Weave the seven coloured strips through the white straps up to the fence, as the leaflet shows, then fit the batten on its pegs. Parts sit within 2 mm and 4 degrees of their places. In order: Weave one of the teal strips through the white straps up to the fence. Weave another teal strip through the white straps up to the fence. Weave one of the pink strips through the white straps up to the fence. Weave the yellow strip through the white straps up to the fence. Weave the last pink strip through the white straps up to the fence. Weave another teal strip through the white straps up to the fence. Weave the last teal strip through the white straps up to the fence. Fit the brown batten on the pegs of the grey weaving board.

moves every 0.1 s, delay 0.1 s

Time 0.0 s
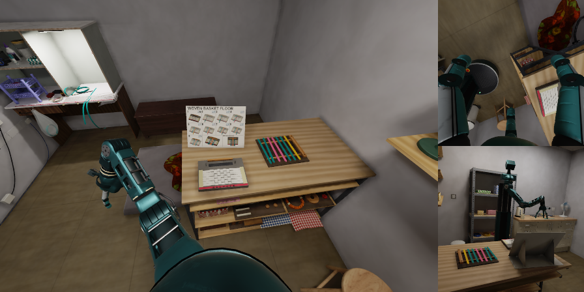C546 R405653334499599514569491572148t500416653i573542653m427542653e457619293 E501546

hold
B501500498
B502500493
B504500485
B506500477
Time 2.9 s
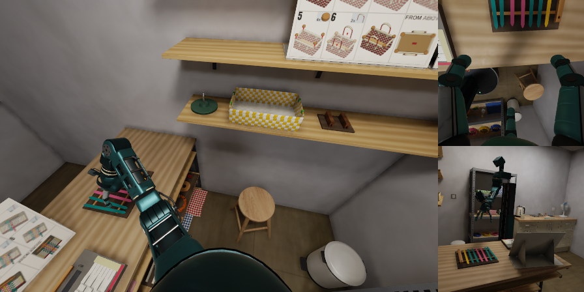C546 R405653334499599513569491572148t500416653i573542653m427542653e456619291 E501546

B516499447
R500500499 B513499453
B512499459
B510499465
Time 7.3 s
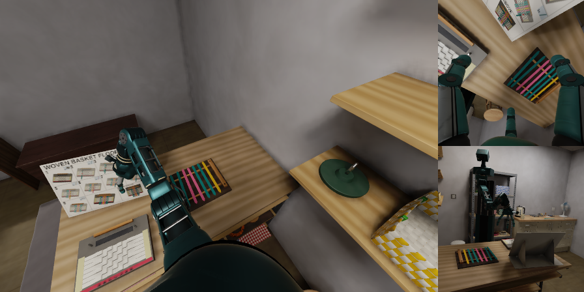C548 R420652347501599514578491561148t500416653i573542653m427542653e467618299 E510548

E623536
E611532
E582524
hold
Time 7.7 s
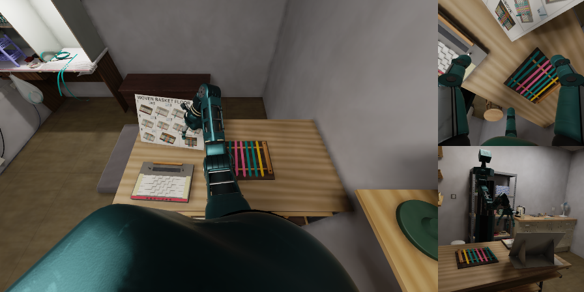C556 R485649373508599511598491517148t500416653i573542653m427542653e503616309 E538556

hold
hold
hold
hold
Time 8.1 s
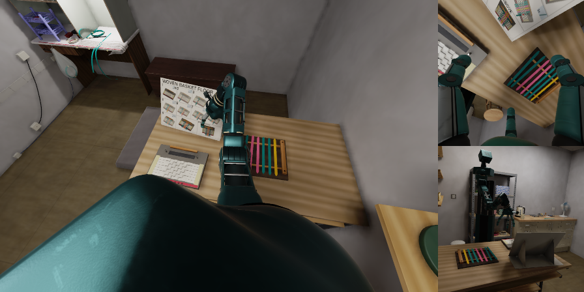C558 R501649375509599510599491506148t500416653i573542653m427542653e511615309 E544558

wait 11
R511503502502499499500t500505500i496498500m504498500
R524506504505497498500t500508500i494496500m506496500
R538510506508495497500t500511500i490494500m510494500
R547512506510494496500t500510500i491495500m509495500
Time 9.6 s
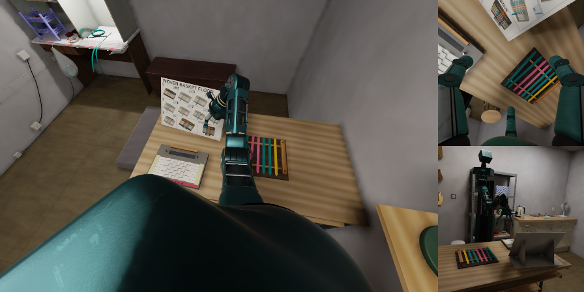C558 R506650376510599514599489507142t500421653i569540653m431540653e514616308 E544558

R552514504512494496500t500507500i491495500m509495500
R553514500512494496500t500505500i491495500m509495500
R553514496512493496500t500505500i491495500m509495500
R553515492513493496500t500506500i491495500m509495500
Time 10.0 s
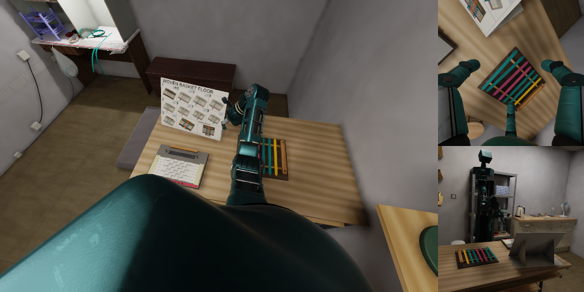C558 R526656378513594530597482514116t500432653i557533653m443533653e523621303 E544558

R552516487513494496500t500507500i491495500m509495500
R551515483513494496500t500508500i490494500m510494500
R550514480513493497500t500508500i490494500m510494500
R549515476513493497500t500508500i490494500m510494500
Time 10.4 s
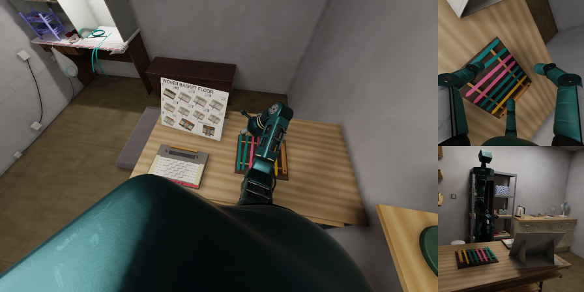C558 R548662374514586549595474519093t500440653i546526653m454526653e532628292 E544558

R545514473512494497500t500508500i490494500m510494500
R540513473511495498500t500508500i489494500m511494500
R531510479508496499500t500511500i489494500m511494500
R521507485505497499500t500512500i489493500m511493500
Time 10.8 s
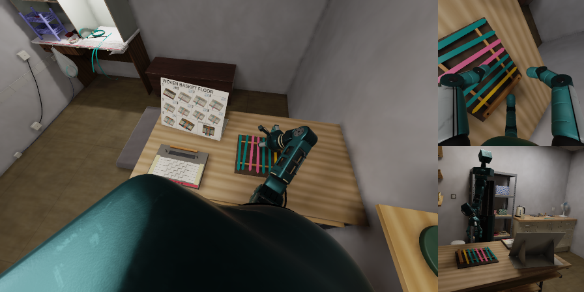C558 R568667364511575565592467522067t500451653i533519653m467519653e538633280 E544558

R510504492503499499500t500513500i489493500m511493500
Rt500513499i493496499m507496499
Rt500513499i494497499m506497499
R500499501t500513500
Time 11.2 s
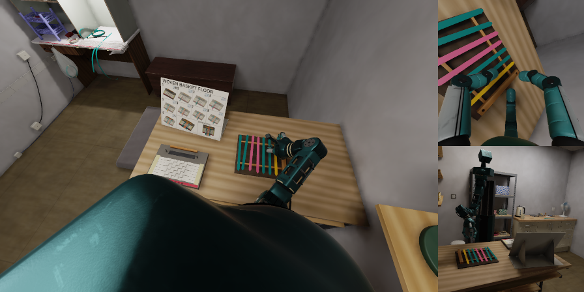C558 R573669360510572569591465523037t500467653i521512653m479512653e540634276 E544558

Rt500503499i493496498m507496498
R500504500t500501500i499500500m501500500e501503501
R500511500t500503500e500511500
R500519500t500511497i490494495m510494495e500518500
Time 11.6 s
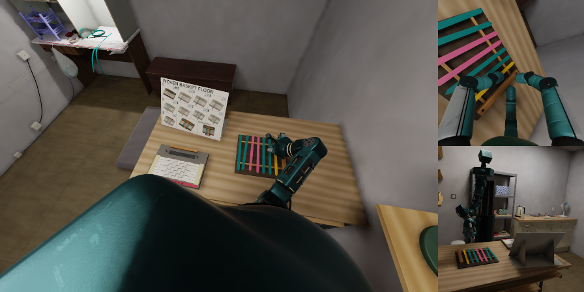C558 R573669360510572569591465523023t500476652i516509651m484509651e540634277 E544558

R500525500t500500501i501500501m499500501e500521500
R500526500t500501500i498499500m502499500e500521500
R500523500t500498502i505503503m495503503e500521500
R500520500e500521500
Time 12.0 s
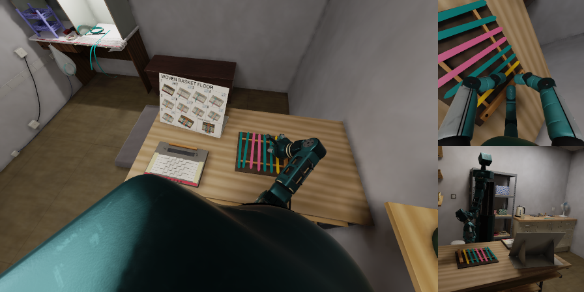C558 R573671360510572569591465523018t500480652i514508651m486508651e540634276 E544558

R500519500e500521500
R500520500e500521500
R500519500e501521501
R500514500e501520501
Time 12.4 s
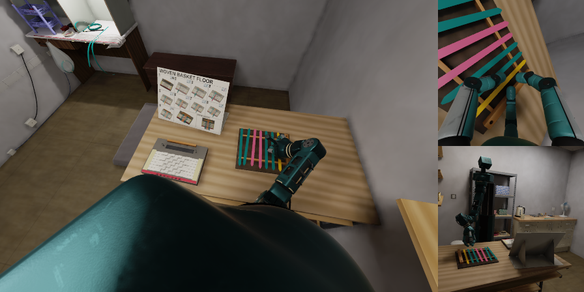C558 R573671360510572569591465523021t500480653i516509653m484509653e540634276 E544558

hold
hold
hold
hold
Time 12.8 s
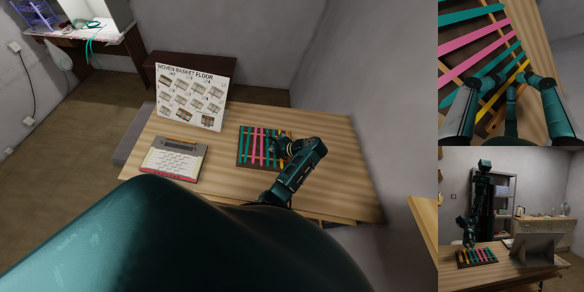C558 R573669360510572569591465523021t500480653i516509653m484509653e540634277 E544558

hold
hold
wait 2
R500503499497499500500
R500505499494499501500
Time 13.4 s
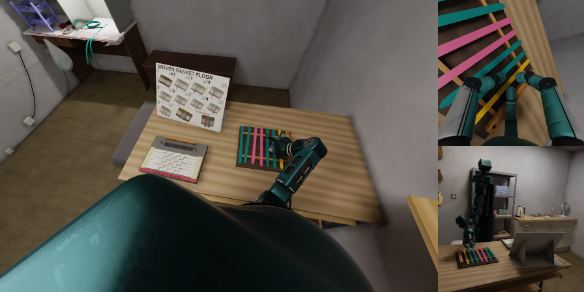C558 R573669360510572569591465523021t500480653i516509653m484509653e540634277 E544558

R500508499491500501500
R500511499488500502500
R500511499488499502500
R501510499489499502500
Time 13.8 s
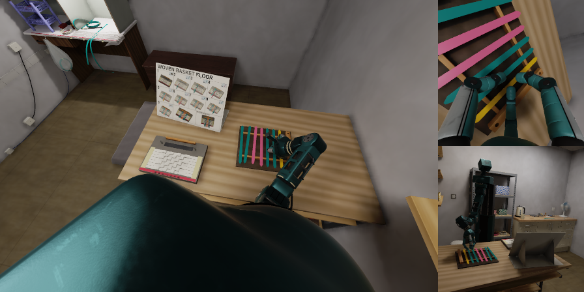C558 R573672359508580560591470527022t500480653i516509653m484509653e542631281 E544558

R500508498491500501500
R500505499494500500500
R500503499497500500500
R500501500
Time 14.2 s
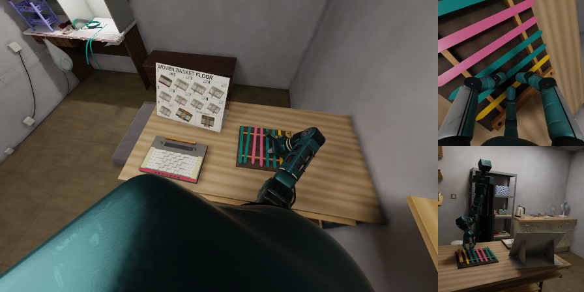C558 R573676358507587549592475532022t500480653i516509653m484509653e544627285 E544558

hold
hold
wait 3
R501505507
R502510513
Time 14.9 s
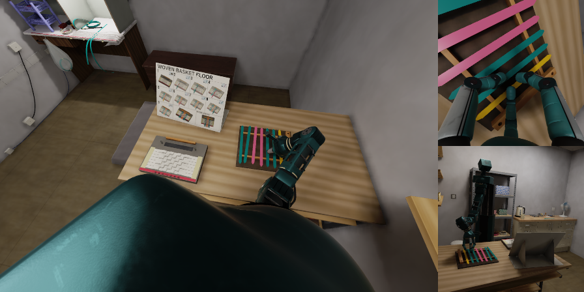C558 R573676358507587548592476532022t500480653i516509653m484509653e544627286 E544558

R502512515
R501511513
R501509509499501500500
R501508505
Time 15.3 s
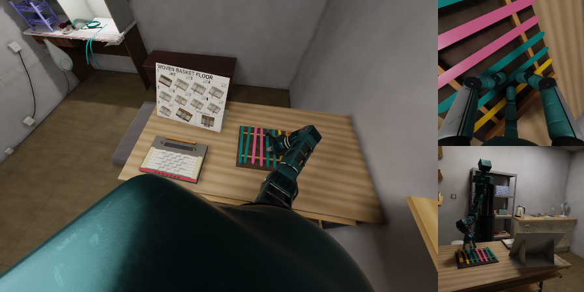C558 R574681364506587548592476532022t500480653i516509653m484509653e546623290 E544558

R501504502500500500500
hold
R500501500m499501500
Rt500504500i497498500m503499500
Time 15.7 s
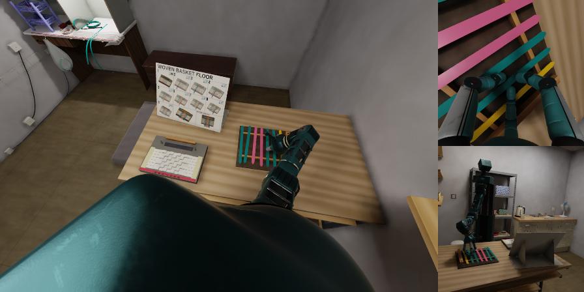C558 R574683365507588547592476532021t500480653i516509653m484509653e547621292 E544558

Rt500503499i497498499m503498499
Rt500506498i493496497m507496497
hold
Rt500503499i497498499m503498499
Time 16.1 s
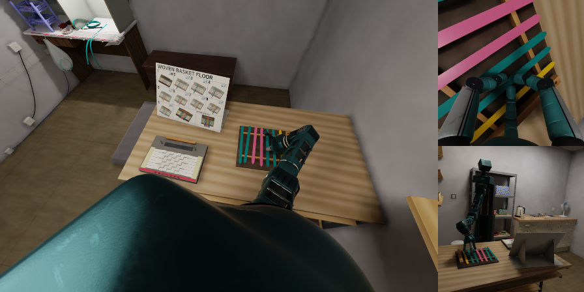C558 R574683365507588547592476532013t500484652i512507651m487508652e547621292 E544558

hold
hold
hold
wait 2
R499488500
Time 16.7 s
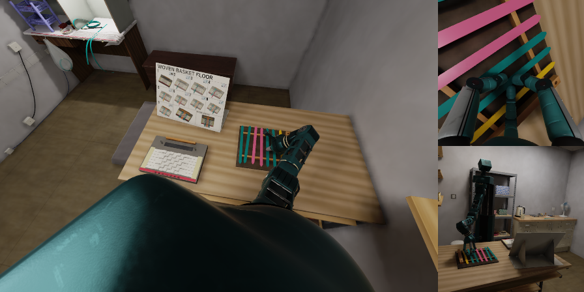C558 R574683365507588547592476532012t500484652i510506651m486508652e547621292 E544558

R494478499
R478480495
R460490490500501500500m504497498
R449496488t500504498i499499499
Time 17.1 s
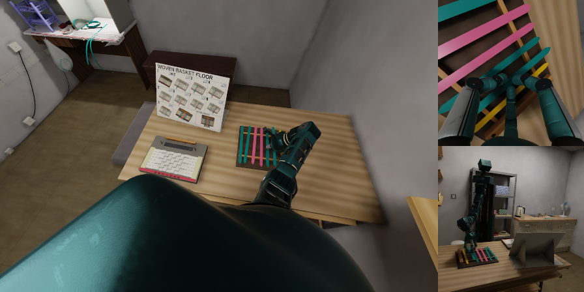C558 R570677364507588547592476531012t500484652i510506651m486508652e544624290 E544558

R446499487i498499499m506496497
R446501487t500505498
R446501486i497499498m507496496
R447501485500501501500t500506497m507495496
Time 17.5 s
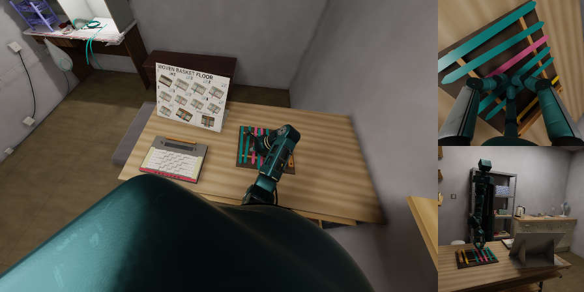C558 R549676359507588548592476531011t500484652i508505650m487508652e530635281 E544558

R448501484
R447501483
R447500483500500500500t500503499i502501502m504497498
R448500482500501500500t500504498i501501501m505497497
